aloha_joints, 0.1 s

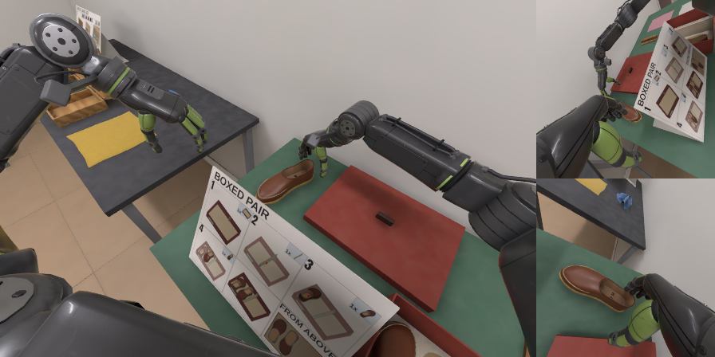R joints 77 17 -79 74 69 -61 13, 577 14 147, -6 -6 -100, 71 70 -9, 82, tips 15 -1 124, 21 95 126, 4 95 125, -13 96 122, -27 96 106. L joints 54 73 -28 110 112 -89 -33, 388 302 309, 0 0 -100, -34 94 0, 72, tips 15 -3 124, 21 -90 126, 4 -90 125, -12 -91 122, -27 -93 108. Torso joints 453. Base. Head 15 49. Camera 100 25 618, 62 17 -76, 26 -96 0
[0.950, 1.270, -0.495, 1.921, 1.947, -1.545, -0.574, 0.75, 0.015, -0.003, 0.124, 0.021, -0.090, 0.126, 0.004, -0.090, 0.125, -0.012, -0.091, 0.122, -0.027, -0.093, 0.108, 1.336, 0.295, -1.386, 1.297, 1.204, -1.070, 0.223, 0.85, 0.015, -0.001, 0.124, 0.021, 0.095, 0.126, 0.004, 0.095, 0.125, -0.013, 0.096, 0.122, -0.027, 0.096, 0.106, 0.453, 0.000, 0.000, 0.000, 0.266, 0.864]

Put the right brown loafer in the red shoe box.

[0.952, 1.270, -0.494, 1.926, 1.947, -1.545, -0.570, 0.75, 0.015, -0.003, 0.124, 0.021, -0.090, 0.126, 0.004, -0.090, 0.125, -0.012, -0.091, 0.121, -0.028, -0.093, 0.107, 1.336, 0.300, -1.385, 1.304, 1.203, -1.069, 0.226, 0.85, 0.015, -0.001, 0.124, 0.021, 0.095, 0.126, 0.004, 0.095, 0.125, -0.013, 0.096, 0.122, -0.027, 0.097, 0.107, 0.453, 0.009, 0.029, 0.026, 0.266, 0.864]
